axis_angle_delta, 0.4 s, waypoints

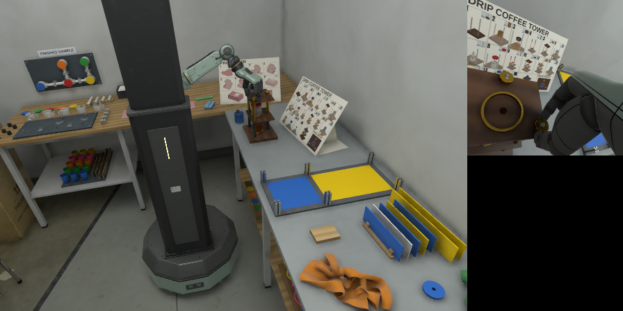R 86 -456 258, 0 0 -100, -53 -85 0, 9, tips 17 36 148, 22 75 149, 8 54 76, -13 51 68. Base. Camera -1389 -131 885, 83 -11 -54, -18 -98 -7

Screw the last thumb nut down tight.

position: 0.1 0.0 0.1; rotation: 0.02 0.01 -1.00 7.6; gripper: 0.0; thumb: 0.7 2.2 -0.7; index: 0.3 -2.1 -0.8; ring: -0.1 0.1 0.0
base: 0.0 0.0 0.0
